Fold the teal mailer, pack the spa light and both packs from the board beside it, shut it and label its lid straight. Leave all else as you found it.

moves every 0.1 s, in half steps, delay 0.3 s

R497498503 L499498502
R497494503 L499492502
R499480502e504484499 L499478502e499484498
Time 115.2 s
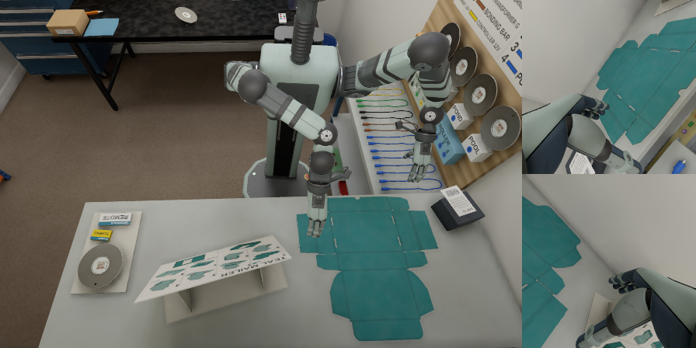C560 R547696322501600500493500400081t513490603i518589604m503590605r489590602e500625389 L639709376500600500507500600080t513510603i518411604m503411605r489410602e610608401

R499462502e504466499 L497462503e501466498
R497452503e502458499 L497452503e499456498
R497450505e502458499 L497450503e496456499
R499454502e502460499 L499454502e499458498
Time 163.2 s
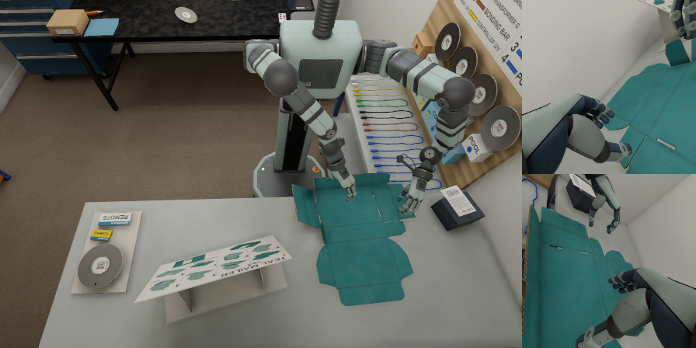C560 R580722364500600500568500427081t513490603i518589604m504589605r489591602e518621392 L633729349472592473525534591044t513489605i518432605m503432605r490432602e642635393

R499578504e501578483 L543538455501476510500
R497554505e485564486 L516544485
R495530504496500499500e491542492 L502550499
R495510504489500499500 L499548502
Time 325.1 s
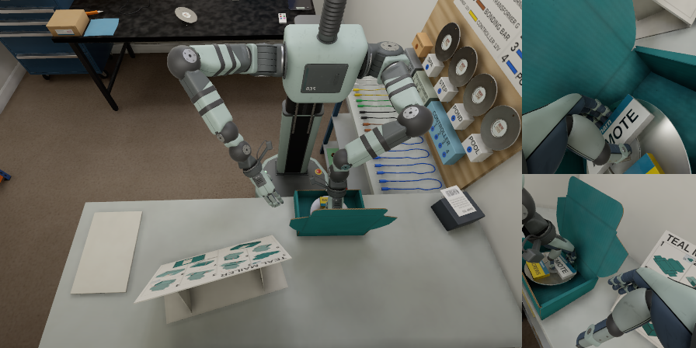C560 R517710353540591515535500406081t513492604i517587605m503587605r490587602e451624411 L568743342500600499499501600043t513490604i517435605m504434605r490434603e615647378

hold
Lt499500500i500498500m500498500r500498500
Li500498500m500498500r500498500
Lt500504500i500494500m500494500r500494500
Lt500505500i500491500m500491500r500493500
Lt500504500i500490500m500491500
Lt500501500i501492500m500493500
Lt500499500m500495500
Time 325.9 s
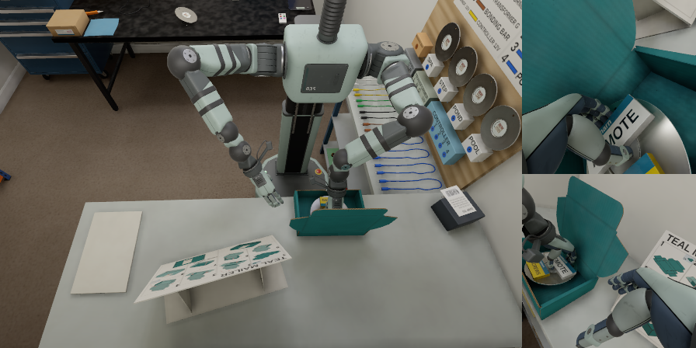C560 R517710353540591515535500406081t513492604i517587605m503587605r490587602e451624411 L568743342500600499499501600048t512493604i517433605m504432605r490431603e615647378

Li501500500r499500500
L501486502i500503500
L501460502i500502500m500499501
L503434510t500498500
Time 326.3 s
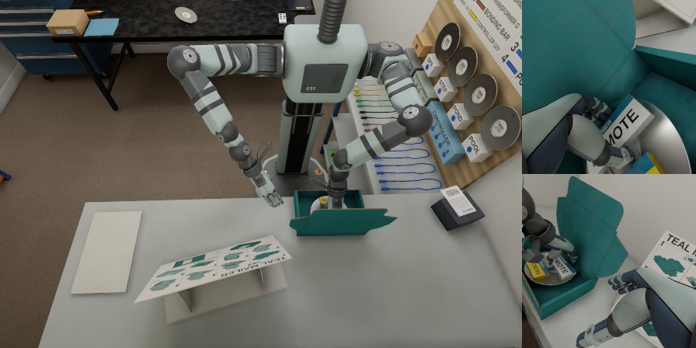C560 R517710353540591515535500406081t513492604i517587605m503587605r490587602e451624411 L568743342500600499499501600060t512496604i518422605m504425605r490426603e615647378

L503418524501500502500t501492500i500503500m500503500e519448509
L516420533501504504500t501487500i500506501m500504500e544450514
L541438531502508508500t500501500i500502500m500503500
L571454526502512514500
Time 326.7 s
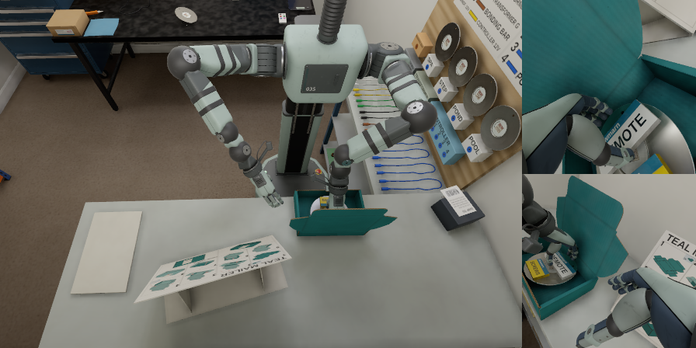C560 R517710353540591515535500406081t513492604i517587605m503587605r490587602e451624411 L568735342500600500499500600059t512495604i518424605m504423605r489426603e616641379

L597462524504516520500
L618468522506518525500t500504500
L628472523506520527500i500499500e674502624
L630474523505522530500e645516640
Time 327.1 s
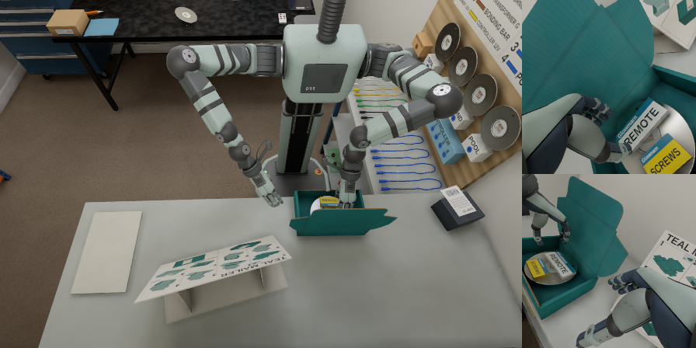C560 R517710353540591515535500406081t513492604i517587605m503587605r490587602e451624411 L576721348494600501504499600051t513491604i518428605m504426605r489426603e633631384

L623476519503524530500e616544638
L614482515504522526500e583552621
L596486514504518520500
L570490510502512514500
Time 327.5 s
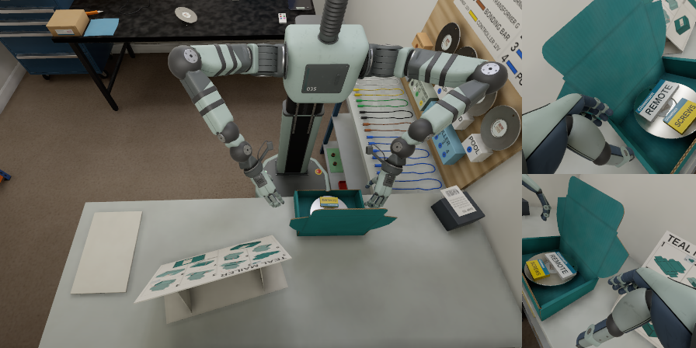C560 R518710353539591515535500406081t513492604i517587605m503587605r490587602e451624411 L603714353475596507519498598056t513495604i518426605m504426605r489426603e670632409

L533494505502506508500
hold
L497498503
hold
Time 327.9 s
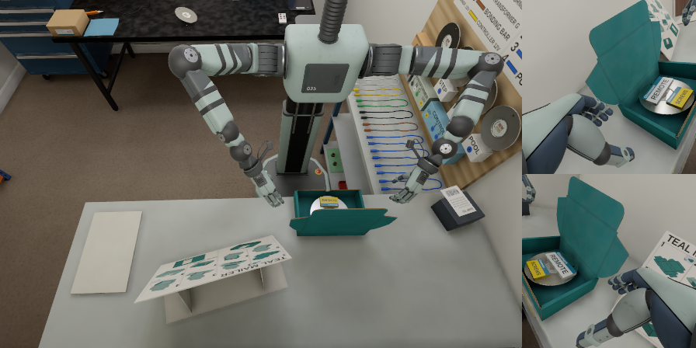C560 R518710353539591514535500406081t513492604i517587605m503587605r490587602e451624411 L623711356461591513532501595056t513495604i518426605m504426605r489426603e683642430

R501494491501504496500t499505500i500498500m500497500r500496500 L497494490499496504500t500497500i500503500m500503500r500502500
R507482460502514487500t499508500i500495500m500494500r500493500 L494482460502484514500t500493500i500506500m500506500r500505500
R512472429505524475500t500511500i500492500m500491500r500490500 L491472430505474524500t500490500i500510500m500509500r500509500
R515466405506532467500t500511500i500491500m500489500r500489500 L485464404506468532500t500489500i500511500m500511500r500511500
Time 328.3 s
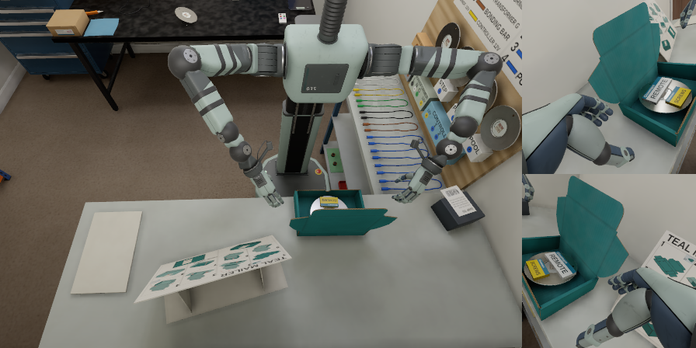C560 R517710353539591515535500406081t513492604i517587605m503587605r490587602e451624411 L624711356460591514533500594056t513495604i518426605m504426605r489426603e683642431

R517462399506536465500t500511500i500490500m500489500r500489500 L483460398505466536500t500489500i500511500m500512500r500512500
R517464411505532469500t500512500i500489500m500488500r500489500 L485464410504468532500t500496500i500503500m500502500r500506499
R512472438503524476500t500512500i500489500m500489500r500489500 L491472436501474525500t500502500i500501500m500501500r500502499
R506484473500512487500t500512500i500489500m500488500r500488500 L494482473t500501500i500502500m500502500r500502500
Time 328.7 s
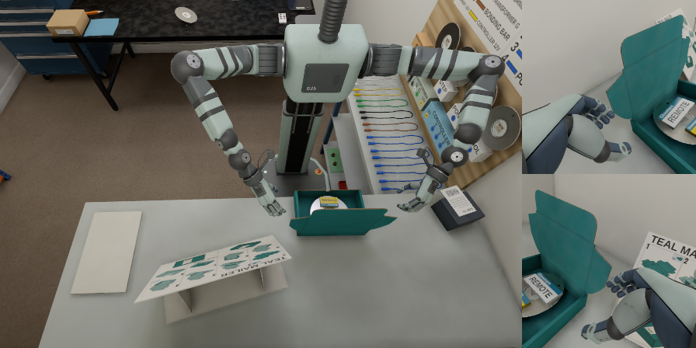C560 R521704339556582510519499402063t513503604i517578605m504578605r490577602e454627406 L622705341444582509517501599039t513486605i518435605m504435605r489434603e679640422

Rt500509500i500489500m500489500r500490500 Lt500496500i500504500m500505500
Rt500503500i500497500m500498500r500496500 Lt501489498i500506499m500503499r500503500
Rt500498500i500499500m500499500 Lt500499500i500501500m500501500r500501500
R498500501t500499500i500498500m500498500r500498500 Lt500499500i500501500m500501500r500501500
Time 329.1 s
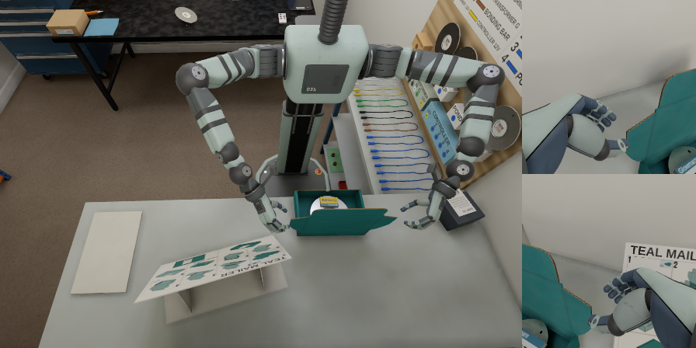C560 R524698323571571501501500400036t513516604i517565605m504564605r490564602e457630401 L619699326429571499499500600031t513483605i518440605m504439606r489440602e676640415

Rt500503499m500498499 Lt500494498i500504499m500503499
R500500500t501516497i500490498m500495499 L501500502t500501500i500499500m500501500
Rt500501500i500498500m500498500 Lt500501500i500499500
Rt500501500i500498499m500499500
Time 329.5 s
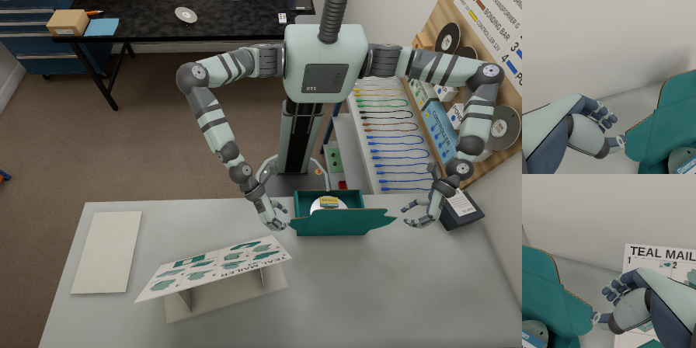C560 R524698324571571501501500400029t513518604i517561605m504560605r490559602e457630401 L618699326429571499499500600022t513478604i518444605m504443605r489443602e676640415

Rt500495502i500503501
hold
R499500502
R509510503t500499500 L486508502
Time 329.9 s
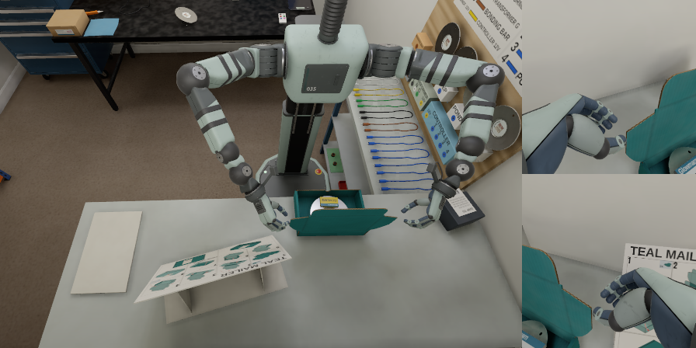C560 R524698323571571501501500400019t513524604i517555605m504556605r490557602e457630401 L619699326429571499499500600021t513478604i518444605m504444605r489443602e676640415

R525524505500502500500 L471522502
R534530502 L465528502
R534528502 L465528500
R532522503 L467524502
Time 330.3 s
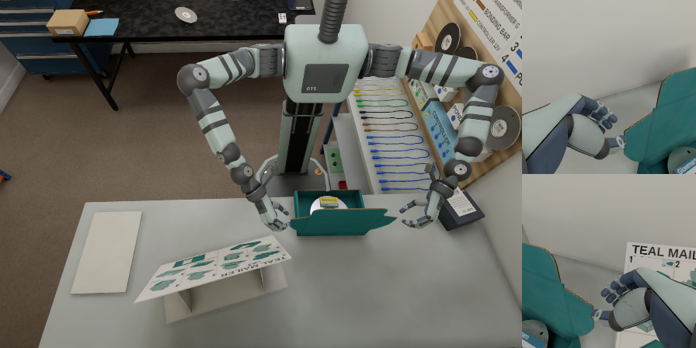C560 R525700324571571501501500400022t513522605i517557606m504557605r490557602e457630401 L617701326429571499499500600021t513478604i518444605m504444605r489443602e675641415

R526518504 L472520504
R514510504 L482510503
R506502505
hold
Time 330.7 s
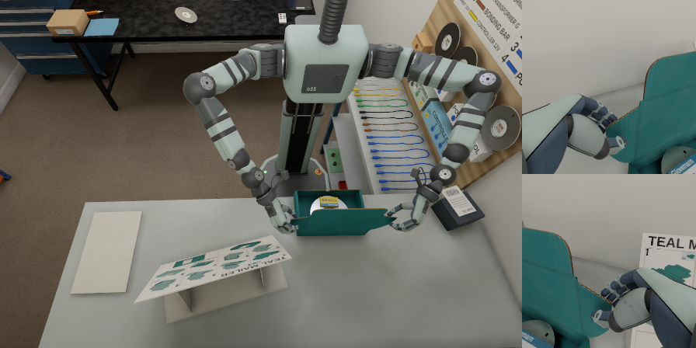C560 R533706324571571500500500400022t513522605i517557606m504557605r490557602e462633396 L610707326429571499499500600021t513478604i518444605m504444605r489443602e673642410

hold
hold
hold
hold
L499498504
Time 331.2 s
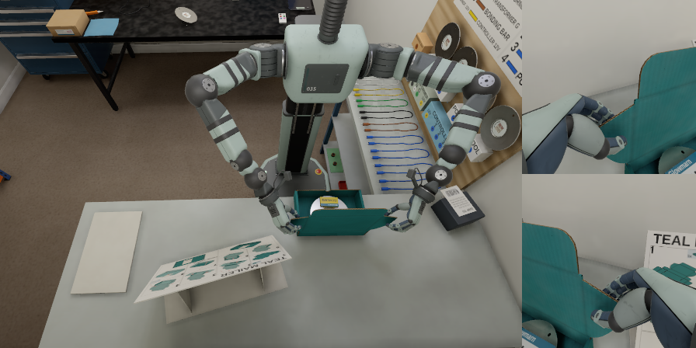C560 R534707324571571500500500400022t513522605i517557606m504557605r490557602e463634394 L608708326429571499499500600021t513478604i518444605m504444605r489443602e672643409

R499498504
hold
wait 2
Rt500503500i500496500m500498501r499498500 Lt500499500i500502500m500503500r500503500
Rt500505500i500494500m500496501r499496500 Lt500496500i500504500m500505500r500506500
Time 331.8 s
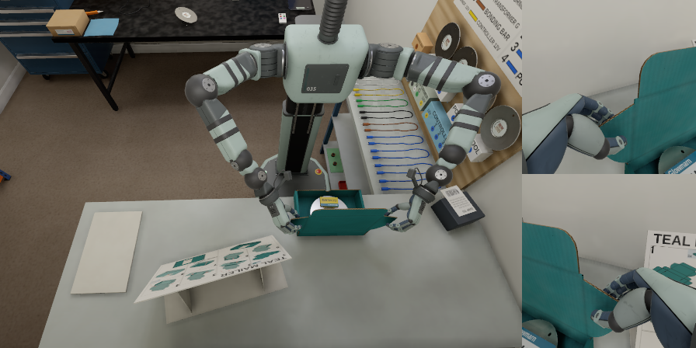C560 R534707324571571500500500400022t513522605i517557606m504557605r490557602e463634395 L608708326429571499499500600021t513478604i518444605m504444605r489443602e672643409

Rt500505500m500496500
Rt500505500i500494500m500494500r500496500 Li500504500m500505500r500506500
Rt500505500i500494500m500494500r500496500 Lt500497500i500504500m500505500r500506500
Rt500505500i500494500r500496500 Li500504500m500505500r500506500
Rt500505500i500493500m500494500r500496500 Lt500497500i500504500m500505500r500506500
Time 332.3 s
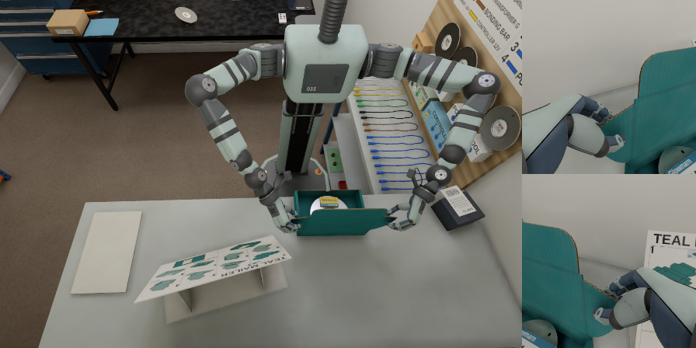C560 R534707324571571500500500400014t513526605i517552606m504553605r489553602e463634395 L608708326429571499499500600014t513475604i518447605m504448605r489448602e672643409

Rt500505500i500494500m500494500r500495500 Lt500497500i500505500m500505500r500505500
Rt499500500m500494500r500495500 Lt500497500i500505500m500505500
Rt501510496i500494497m500498498r500493500 Lt500497500i500505500
Rt502521490i499488494m500497496r500493500 Lt500496501i500505500m500501500
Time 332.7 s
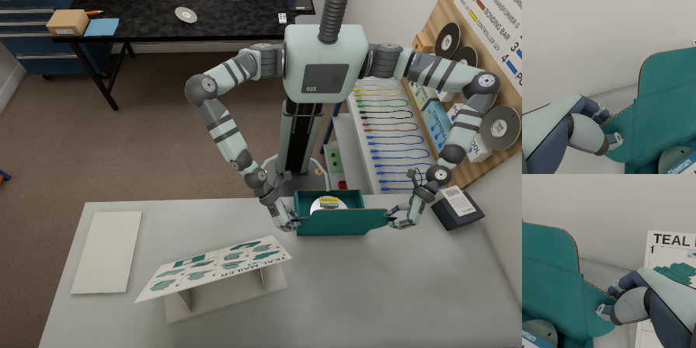C560 R534707324571571500500500400002t513531605i517545606m504546606r489549602e463634395 L608708326429571499499500600007t513472604i518452605m504454606r489455603e672643409

Rt504531483i499484491m500495495 Lt500499500i500503500m500502499r500502499
Rt504529484r502495498 Lt501487495i499507496m500505497r500505499
Rt504528485i499483492m501494497r502493497 Lt502477489i498513493m500509495
R497498503500504500500r502492496 L497500505500496500500t503472485i498516491m500510495r501505498e502508501
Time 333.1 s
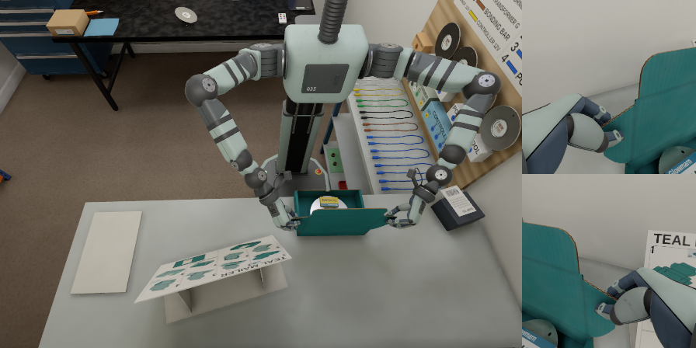C560 R534707324571571500500500400000t513532604i517543605m503544604r488543603e463634395 L608708326429571499499500600001t513470605i518456606m504457606r489457603e672643409

R498498507500516500500r501493497 L499498509500486500500m501509495r502506498
R500498513500530500500e497498503 L500498513500470500500t504473486i501517492m502510495
R501498518500544500500e504496499 L497498518500454500500t503473486r502505498
R502498520500554500500e522488489 L494498521500446500500r502506497
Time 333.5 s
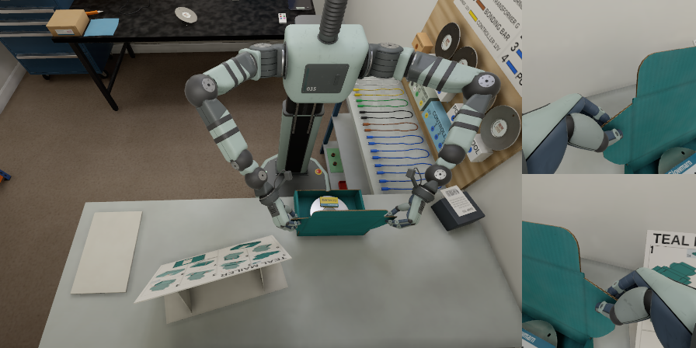C560 R534707324571571498498500400000t513533604i517543605m504543604r489542603e463634395 L608708326429571497496500600000t513467604i516457605m501459605r489460602e672643409

R504500520501556502500e539484478 L492498521501446502500i499515492
R505500517501554502500m499495498r502491496 L491498517501446502500
R507500517500552500500 L490498516500448500500
R509502516500548500500 L488498516500452500500
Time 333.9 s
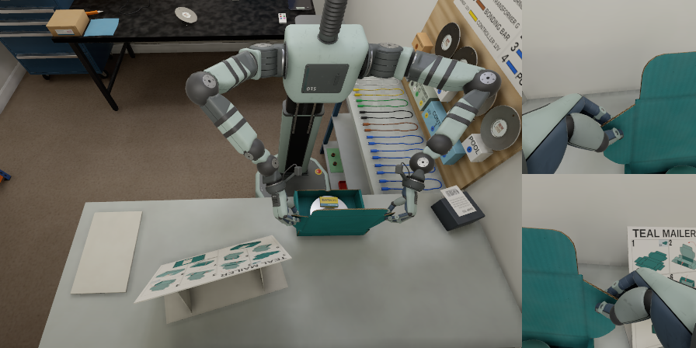C560 R534707327566571474464500407000t513533604i517542605m505544604r489544603e464632395 L608708329434571474463500593000t514468604i517458605m506459605r489459603e674644412

R509500514500544500500 L486500515500456500500
R510500514502542499500i499485492r502489495 L485500513501458502500
R512500511502542499500e615504473 L485498511501460502500
R514500510499542498500e621494486 L482498510500462500500e382492423
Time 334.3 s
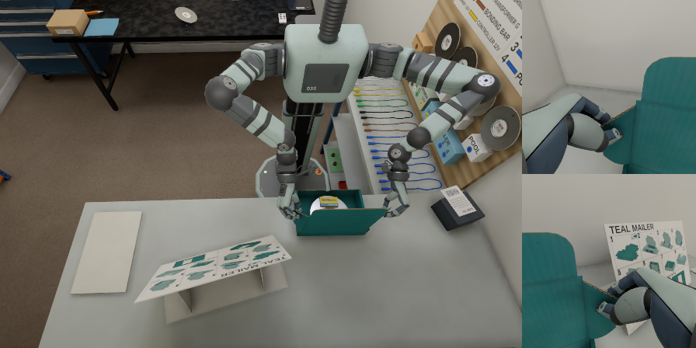C560 R536707329552571453433499425000t513533604i517542605m503544605r489544604e478629387 L607708332448571452432500573000t513468604i517459604m507459605r490459603e668641405

R514500510498540501500r504488494e613494494 L478498511501462502500e357458435
R514500510500538500500e602494504 L480498508500462500500e346434455
R509500508499528498500e574492509 L487496506498472499500e385450479
R502498506499514498500 Le448480495
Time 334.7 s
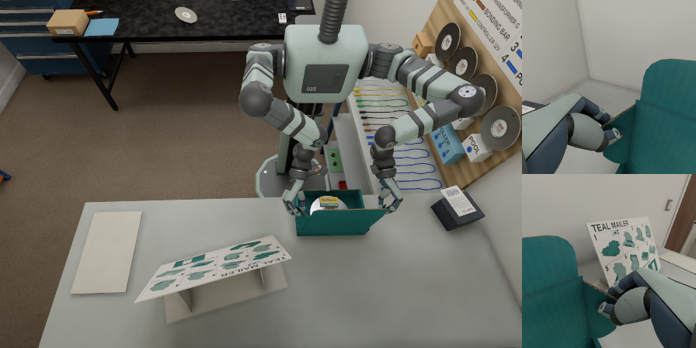C560 R538707331537571440415500448000t512533604i516542605m503543604r487543603e501629382 L604708334463571440414499551000t514468604i517458605m506459605r490460603e649638389

Rm501497498r502491495 L497496503
R501498502 L499496502500498500500
hold
hold
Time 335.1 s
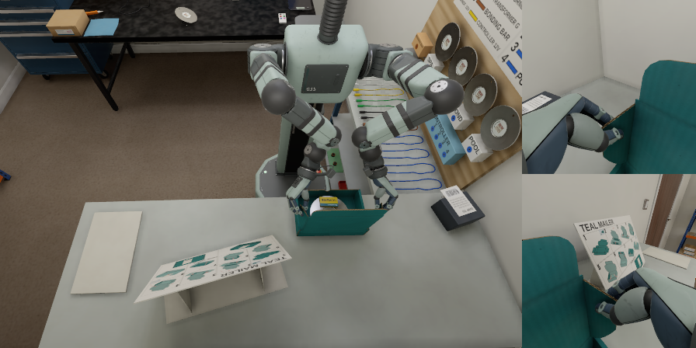C560 R539707332527571434408500461000t513533604i516542605m503543604r489542603e516628383 L603708334474571434407500538000t514468604i517458605m506459605r490461602e626628383

R497498503500498500500t503527487m500497499r503492496 L499496502501502502500i500514493m498510494r501504498
R493500498500482500500t501514495i500493497m500499500r502496498e480480504 L504498499501518502500t501486495i500507497m498505497r500502499e533482513
R488500493501466498500t500500499i500501500m500501500r500501500e462460512 L511498495500534500500t500501500i501500500m501500500r499500500
R482500497501460498500t500499500e444458515 L516500497500540500500i501500500m502499500r500499500e607488542
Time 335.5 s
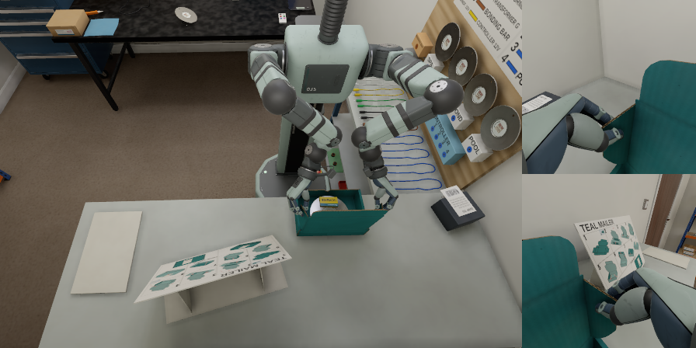C560 R539707332527571435408499461000t513533604i516543605m504543604r488541602e516628383 L603708334474571434407500537000t514468604i517458605m506459605r490461602e625628383

R483500499501460498500i500501500e422470513 L517500501501540502500i500499500
R481500500501460498500t500500499i500501500m500501500r500500499 L517500501501540502500t500500499m501499500r500499500
R476500503500458500500t500500499i500502500m500502500r500501499 L521498502500542500500t500500499i500497500m501497500r500498500
R471500507501456502500t500496499i500506500m500506500r500505499 L525496507499544498500t500504499i500492500m501493500r500493499
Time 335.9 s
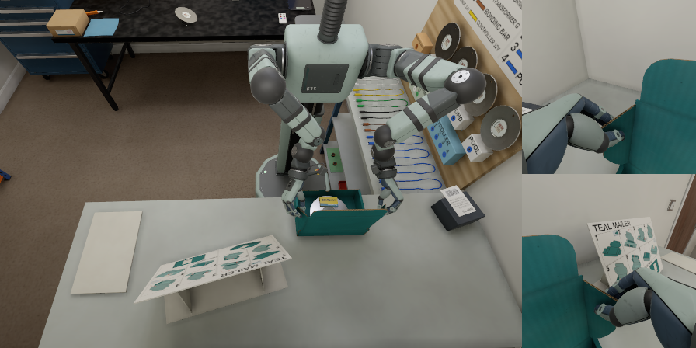C560 R537707331540571442418500443001t513531604i516544605m504544604r488543603e509621385 L605708333461571441417500556000t514471604i517457605m506458605r489460603e640625389

R464496511504454507500t500493500i500510500m500510501r501512500 L531494511503548491500t499507500i500489501m500491500r501488498
R454492514512448519500t500489500i501513500m500512501r501515500 L540494515511554480500t499511500i500489500m499489500r501483499
R455492516513446528500t500489501i501513500m500513501r501510500 L541494517513552473500t499511501i500487501m498487501r501489500
R468494512508452525500t500489500i501513500m500513500r502510500 L531496513509546474500t500511500i500486500m498488500r500490501
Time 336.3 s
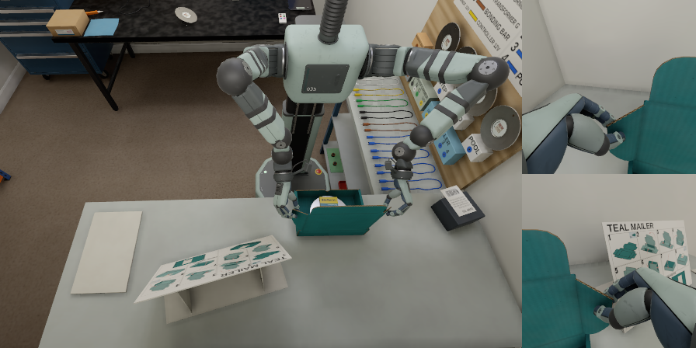C560 R533707331555571457439500421005t513528604i517546605m504546604r487545602e488617389 L609708333445571456437500578005t514473604i517455605m507455605r489456603e663627404

R480498502495464525500t500491500i500510500m500510500r501510500 L520500502497536476500t500509500i500487500m499491499r499490500
R493502490474474525500i500507500r501509500 L507502489476526476500t500505500m498492499r499491500
R500502481458480526500t500497500 L500504481458520473500t500502500
R503504476446484527500 L497504476445516471500
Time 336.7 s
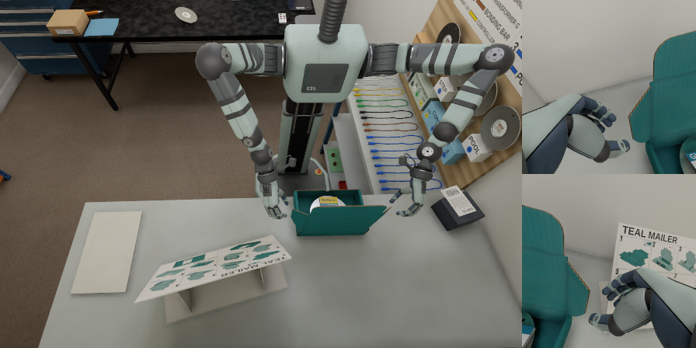C560 R524706334552584484475497403035t512515604i517563605m504563605r489560602e474613398 L618707337448584484474503596035t513486604i517438605m505439606r490440602e670624414

R504504474443488526500 L497504476443510470500
R501506477451492523500 L500504479450506473500
R500504485464494517500 L500502485465504481500
R498502494481498508500 L498500494483502493500
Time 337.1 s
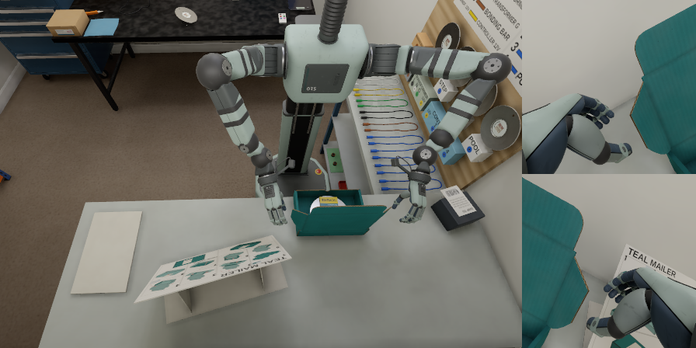C560 R524707329538584462493462408044t512511604i517568605m504567605r490568602e474618395 L618708331462584462492538592044t513489604i517432605m504433605r489432602e671630413

L498498501493500498500
hold
hold
hold
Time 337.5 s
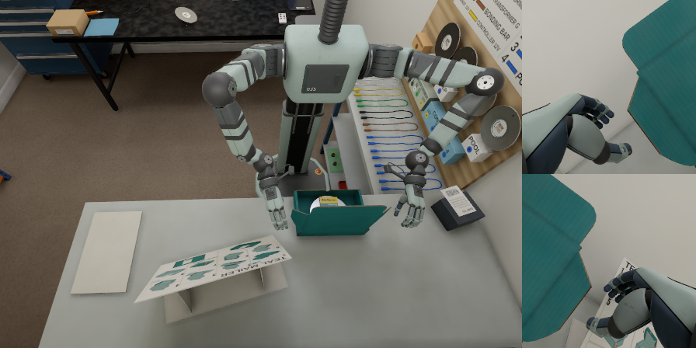C560 R523708325531578446500443418044t512511604i517568605m504567605r490568602e477627389 L619709327469578445499557582044t513489604i517432605m503433605r489432602e671638408

hold
hold
L497500503
hold
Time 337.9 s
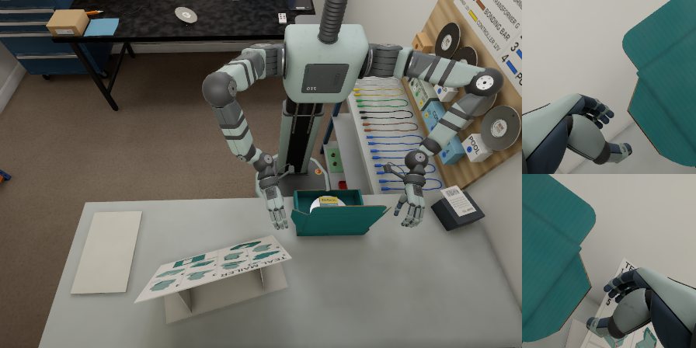C560 R523708325531578446500443418044t512511604i517568605m504567605r490568602e477627389 L619708328470578445499558582044t513489604i517432605m503433605r489432602e671639408

hold
hold
R509498495498500501500 L486498496
R520500490 L474498489
R525502499 L470500497
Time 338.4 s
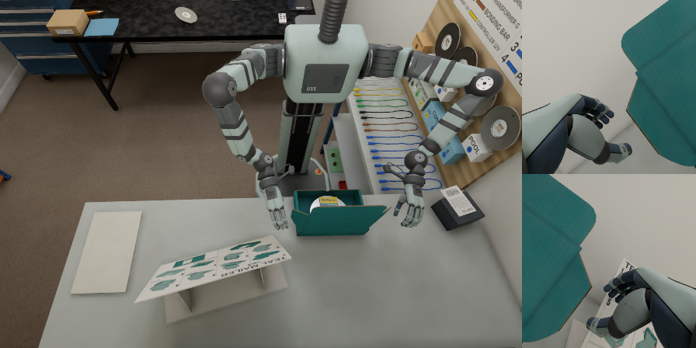C560 R524708325531578446500443418044t512511604i517568605m504567605r490568602e477627389 L618709328470578445499558582044t513489604i517432605m503433605r489432602e670639408

R529500512 L467500510e492508488
R533498525 L465498523e495510491
R534498529 L466496527498502501500e493508490
R537498524500490500500 L461498524500512500500
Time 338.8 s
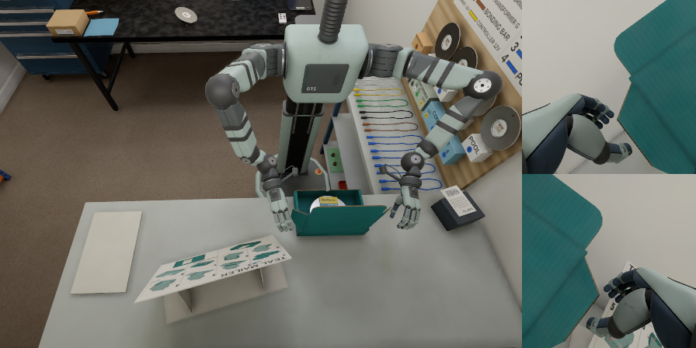C560 R527708324531578445500442418044t512511604i517568605m504567605r490568602e479628387 L614709326470578445499558582044t513489604i517432605m503433605r489432602e668639405

R537500518502482499500 L460500519502518499500
R536502522506486500500t503500500 L462502520506514500500
R530506530508492500500t503501501 L467506529508508500500
R520512538502492499500t504501501 L478512538502506501500t503500500
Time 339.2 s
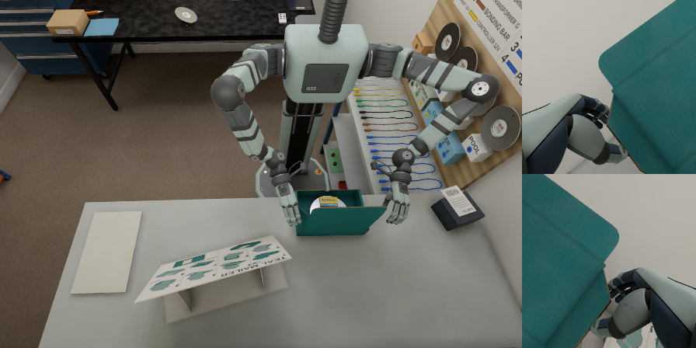C560 R534708328531578445501442418044t511511604i517568605m504567605r490568602e483627386 L608709330469577445501558582044t512489604i517432605m503433605r489432602e667640403

R510518541493492498500t505501501 L488518541494508502500t504499500
R507526542489490497500 L491526540488510502500t505499501i502501501
R504532539487488498500t506501500e502594479 L493532538485512500500
R502536535485490498500i501499501e481604485 L496536535485512500500t505500501
